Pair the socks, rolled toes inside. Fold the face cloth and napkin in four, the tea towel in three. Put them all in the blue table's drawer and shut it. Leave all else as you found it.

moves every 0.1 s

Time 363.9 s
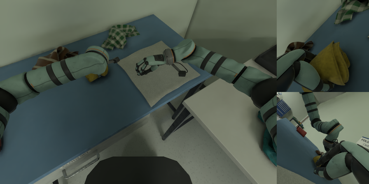C559 R503603338440579489422439487003t513531604i518546606m503548605e592571292 L450616349497600504566505425024t512480605i518443606m503443606e404573289 E500548

Ri500504500 Lt500495499i500505499m500505499
Ri500504500 Lm500502499
Ri500504500 Lt501487496i499510497m500507498
Ri500504500 Lt503475491i499517494m500510496
Ri500504500 Lt504467485i499521491m501513495
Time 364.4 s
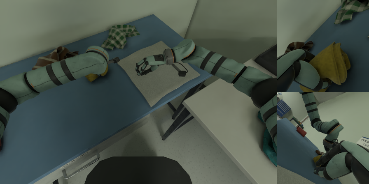C559 R503603338440579489422439487003t513531604i517546606m503548605e592572292 L450616349497600504566505425012t513474604i518450604m503448605e404573289 E500548

Ri501504500 Lt503474488i499517493m501509496
Ri501504500 Lt502480492i500514495m500507497
Ri501504500 Lt502488496i502510497m500504499
Ri500504500 Lt502493498i501507498m500503499
Ri500504500 Lt501495499i500505499m500502500
Ri500504500 Lt500496499i500504499
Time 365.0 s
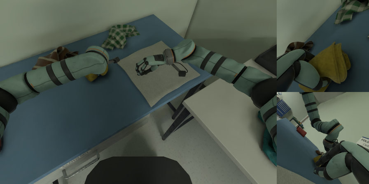C559 R503603338440579489422439487003t513531604i518546606m503548605e592571293 L450616349497600504566505425007t513471604i518451605m504451605e404573289 E500548

Ri500504500 Lt500499500i500502500m500501500
Ri500504500 Lt500500501i500501500m500500501
Ri500504500 L500497499
Ri501504500 L500494499499500499500t500498500m500501500
Ri501504500 L499489498498500498500t500497499i500503500
Ri501504500 L498483496497500498500t500496499m500502499
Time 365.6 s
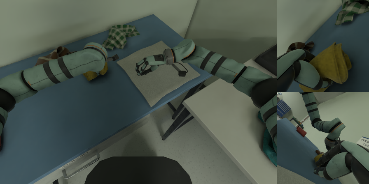C559 R503603338440579489422439487003t513531604i518546606m503548605e592571292 L450613348499600502566502425011t512475605i518450606m503451606e403572289 E500548

Ri500504500 L497479494497500498500
Ri500504500 L496477492
Ri500504500 L494478490
Ri500504500 L492480488
Ri500504500 L491481486500499500500
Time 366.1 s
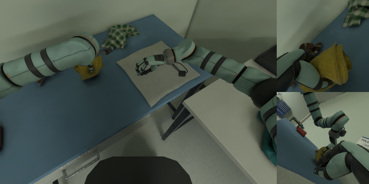C559 R503603338440579489422439487003t513531604i517546606m503548605e592572292 L447603344500600500566500425010t512475605i518451606m503452605e398565289 E500548

Ri500504500 L490483485
Ri501504500 L489485485500498501500
Ri501504500 L489486485
Ri501504500 L490488486499499500500
Ri500504500 L492491490499499500500e492485496
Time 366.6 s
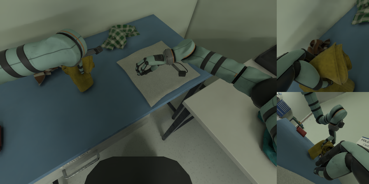C559 R503603338440579489422439487003t513531604i518546606m503548605e592572293 L441595336500600500568500427010t512475605i518451606m503452605e391557285 E500548

Ri500504500 L495493493e495487498
Ri500504500
Ri500504500
Ri500504500
Ri500504500
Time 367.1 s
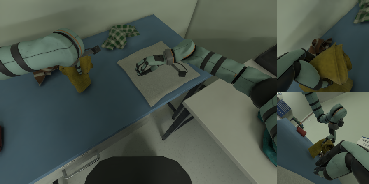C559 R503604338440579489422439487003t513531604i517546606m503548605e592572293 L440595335500600500569500427010t512475605i518451606m503452605e389554285 E500548

Ri501504500
Ri501504500
Ri501504500
Ri500504500
Ri500504500
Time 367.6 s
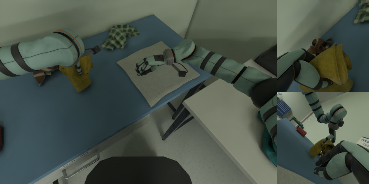C559 R503603338440579489422439487003t513531604i518546606m503548605e592572293 L440595335500600500569500427010t512475605i518451606m503452605e389554285 E500548

Ri500504500
Ri500504500
Ri500504500
Ri500504500
Ri501504500
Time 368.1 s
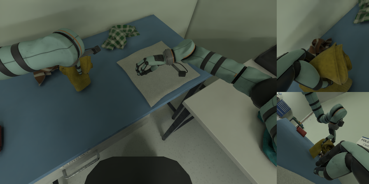C559 R503603338440579489422439487003t513531604i517546606m503548605e592572293 L440595335500600500569500427010t512475605i518451606m503452605e389554285 E500548

Ri501504500
Ri501504500
Ri500504500
Ri500504500
Ri500504500
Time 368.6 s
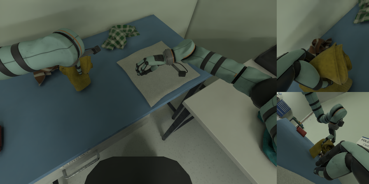C559 R503603338440579489422439487003t513531604i517546606m503548605e592572293 L440595335500600500569500427010t512475605i518451606m503452605e389554285 E500548

Ri500504500
Ri500504500
Ri500504500
Ri501504500
Ri501504500
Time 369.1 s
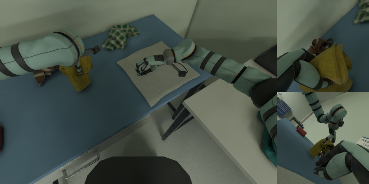C559 R503603338440579489422439487003t513531604i518546606m503548605e592572293 L440595335500600500569500427010t512475605i518451606m503452605e389554285 E500548

Ri501504500
Ri500504500 Le503514500
Ri500504500 Le505525498
Ri500504500 Le506528497
Ri500504500 L498497498e505522497
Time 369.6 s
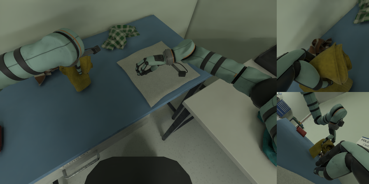C559 R503604338440579489422439487003t513531604i517546606m503548605e592572293 L440595335500600500569500427010t512475605i518451606m503452605e390562284 E500548

Ri500504500 L494494498e500512496
Ri500504500 L489488498e495502495
Ri501504500 L483484497500499500500e490495492
Ri501504500 L478481496e487491489
Ri501504500 L475480494500499500500e485491486
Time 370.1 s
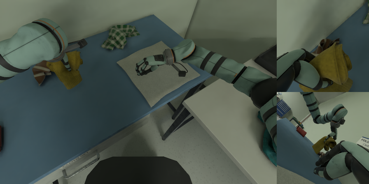C559 R503603338440579489422439487003t513531604i518546606m503548605e592572292 L431587334500600500569500428010t512475605i518451606m503452605e386561279 E500548

Ri500504500 L474481493e485492485
Ri500504500 L474483492500499501500e486492484
Ri500504500 L474485490500498501500e486493482
Ri500504500 L473487488500498500500
Ri500504500 L473491485500498500500
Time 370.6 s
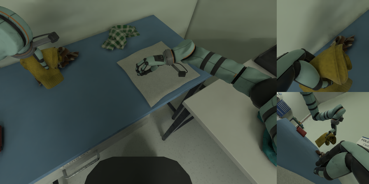C559 R503604338440579489422439487003t513531604i517546606m503548605e592572293 L416580329500600500571500430010t512475605i518451606m503452605e377557268 E500548

Ri500504500 L473493484
Ri501504500 L474494483500498501500e488500475
Ri501504500 L474495482e489501474
Ri501504500 L474495482500498500500e490500473
Ri500504500 L474496483500497500500e492501474
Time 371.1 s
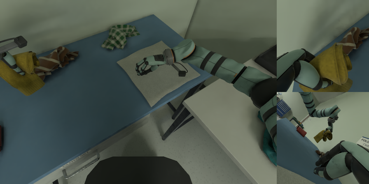C559 R503603338440579489422439487003t513531604i518546606m503548605e592572293 L402578321500600501573500432010t512475605i518451606m503452605e369555252 E500548

Ri500504500 L473496483499497501500e494504476
Ri500504500 L473496482499497501500
Ri500504500 L473497482500497501500
Ri500504500 L474497482500497501500e499515478
Ri500504500 L474497482e501517480
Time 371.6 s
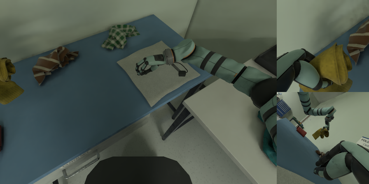C559 R503603338440579489422439487003t513531604i517546606m503548605e592572293 L387576311500600501576500435010t512475605i518451606m503452605e367560237 E500548

Ri501504500 L474497482499497500500e502517482
Ri501504500 L474498482
Ri501504500 L474498483500497501500
Ri500504500 L474498483
Ri500504500 L474498483499498501500e506517489
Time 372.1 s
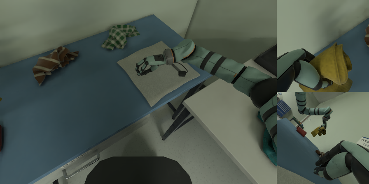C559 R503603338440579489422439487003t513531604i518546606m503548605e592572293 L370576301500600501579500439010t512475605i518451606m503452605e369571227 E500548

Ri500504500 L474499482499498501500e507517492
Ri500504500 L475499482500498501500e507517492
Ri500504500 L476499481500498500500e507516492
Ri500504500 L478499478499498500500e507514492
Ri501504500 L481499475499498501500e508513490
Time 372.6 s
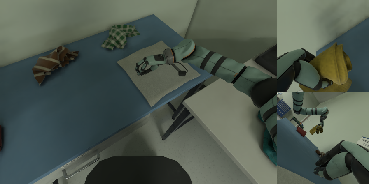C559 R503603338440579489422439487003t513531604i517546606m503548605e592572293 L358576292500600500581500441010t512475605i518451606m503452605e373580221 E500548

Ri501504500 L483499474e508512489
Ri501504500 L484500473500499500500e508511489
Ri500504500 L486501472500498500500
Ri500504500 L488500471e505502479
Ri500504500 L489500470e504496471
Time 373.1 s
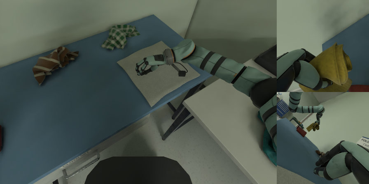C559 R503603338440579489422439487003t513531604i517546606m503548605e592572293 L348577275500600501582500443010t512475605i518451606m503452605e378585212 E500548

Ri500504500 L490500469499499500500e504493468
Ri500504500 L492500468e507498474
Ri500504500 L496500469500499501500
Ri501504500 L499501469
Ri501504500 L503505470
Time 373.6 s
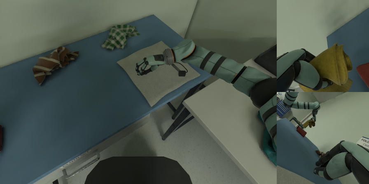C559 R503603339440579489422439487003t513531604i517546606m503548605e592572293 L345578258499600501583501444010t511475605i518451606m503452605e383586198 E500548

Ri501504500 L507509471e519515486
Ri500504500 L509513473499502499500e522520491
Ri500504500 L509518476499503499500
Ri500504500 L510521479499503500500
Ri500504500 L511521480500504500500
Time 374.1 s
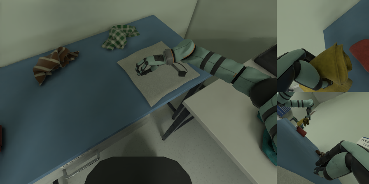C559 R503604339440579489422439487003t513531604i517546606m503548605e592572293 L349587246500600500581500441010t511475605i518451606m503452605e397598194 E500548

Ri500504500 L511520479500504500500
Ri500504500 L512520479499503500500e529520503
Ri501504500 L514519479498502498500e526515500
Ri501504500 L516517480497502496500e522507492
Ri501504500 L516516482495502494500e518501486
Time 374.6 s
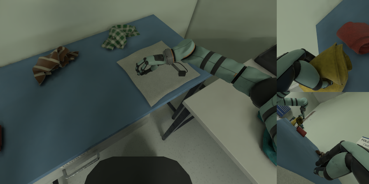C559 R503603339440579489422439487003t513531604i518546606m503548605e592572293 L356598235502600498577497437010t512475605i518451606m503452605e412607192 E500548

Ri500504500 L517515484494501493500
Ri500504500 L516512486494501493500
Ri500504500 L512508489495501494500
Ri500504500 L507504494497500496500
Ri500504500 L503501497
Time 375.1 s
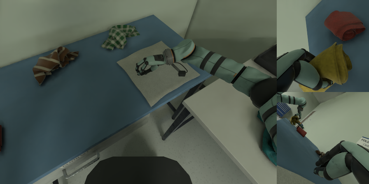C559 R503603339440579489422439487003t513531604i517546606m503548605e592572293 L363605228513599488575483436010t512475605i518451606m503452605e418605185 E500548

Ri500504500
Ri501504500
Ri501504500
Ri501504500
Ri500504500
Ri500504500 L501499501
Ri500504500
Ri500504500
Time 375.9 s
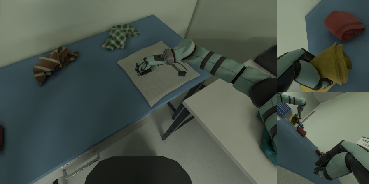C559 R503603339440579489422439487003t513531604i517546606m503548605e592572293 L363605229513598488575483436010t512475605i518451606m503452605e418605185 E500548

Ri500504500
Ri500504500
Ri501504500
Ri501504500
Ri501504500 L500499499499501498500
Ri500504500 L499499500497501496500
Ri500504500 L499499501495500494500e483478481
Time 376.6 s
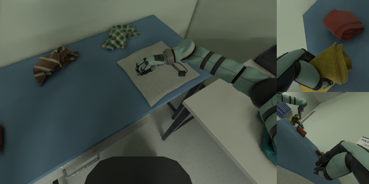C559 R503603339440579489422439487003t513531604i518546606m503548605e592572293 L363605229517597485574477436010t512475605i518451606m503452605e416603183 E500548

Ri500504500 L498499502494500492500
Ri500504500 L498500502493500491500
Ri500504500 L497501502492500490500
Ri500504500 L497501502491499490500
Ri501504500 L497501503491500490500
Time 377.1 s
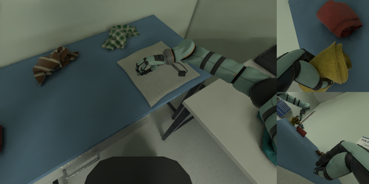C559 R503604339440579489422439487003t513531604i517546606m503548605e592572293 L362606230535589470568454443010t512474605i518451606m503452605e402587175 E500548

Ri501504500 L497502503492500490500
Ri501504500 L496502503492500490500
Ri500504500 L496502504492500490500
Ri500504500 L496503504492500491500e479484511
Ri500504500 L495505505492500491500
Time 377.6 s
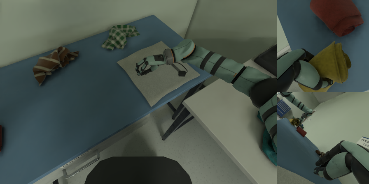C559 R503604339440579489422439487003t513531604i517546606m503548605e592572293 L360609232551574456557433452010t512474605i518451606m503452605e389574177 E500548

Ri500504500 L495506505492500490500
Ri500504500 L495507505493500491500
Ri500504500 L494507504493500492500
Ri501504500 L496505503494500494500
Ri501504500 L498502502497500496500
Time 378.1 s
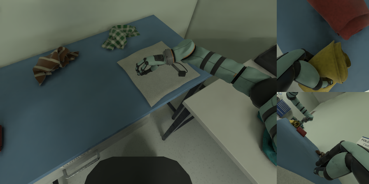C559 R503604339440579489422439487003t513531604i518546606m503548605e592572293 L358612235562558447545419462009t512474605i518452606m503452605e380568185 E500548

Ri501504500 L499500501499500498500
Ri500504500
Ri500504500
Ri500504500
Ri500504500
Ri500504500 L500497500t501503500i500495500m500494501
Ri500504500 L500496500t501513500i500484500m500483501
